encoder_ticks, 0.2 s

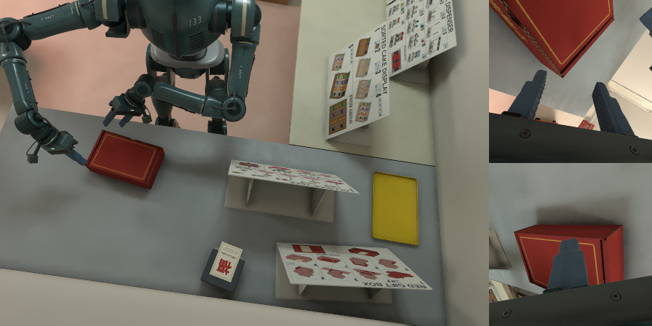R joints 81 71 -89 93 -67 56 26, 507 -315 137, 28 52 -81, -15 -81 -57, 0. L joints 64 -3 -85 103 -144 67 134, 354 -228 136, 34 -62 -71, 34 -62 71, 56. Torso joints 452. Base. Camera 932 160 1313, -35 7 -93, -1 100 8
2967,2860,1031,3111,1287,2683,2342,0,2776,2016,1080,3218,406,2813,3576,56,452,0,0,2048

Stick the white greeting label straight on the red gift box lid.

2978,2862,1039,3116,1289,2688,2369,15,2785,2043,1080,3248,415,2827,3564,56,452,0,0,2048
